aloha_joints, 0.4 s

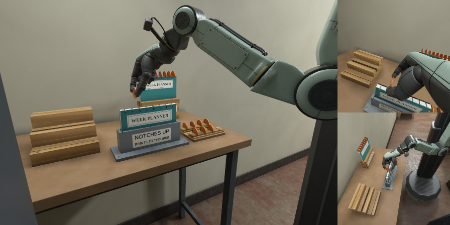R joints 60 3 122 -4 -76 37, 366 -459 1025, 40 -11 -91, -2 -99 11, 18, tips 19 30 148, 20 81 150, 8 54 76, -13 51 67. Torso joints 740. Base. Camera 556 127 1112, -45 -85 -27, -88 47 -1
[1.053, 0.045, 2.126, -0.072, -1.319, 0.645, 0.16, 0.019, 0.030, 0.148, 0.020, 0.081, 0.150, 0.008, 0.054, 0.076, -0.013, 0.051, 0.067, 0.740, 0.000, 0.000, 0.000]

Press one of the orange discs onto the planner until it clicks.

[0.975, 0.056, 2.013, -0.130, -1.215, 0.718, 0.03, 0.021, 0.040, 0.146, 0.021, 0.070, 0.148, 0.008, 0.054, 0.076, -0.013, 0.051, 0.067, 0.740, 0.000, 0.000, 0.000]
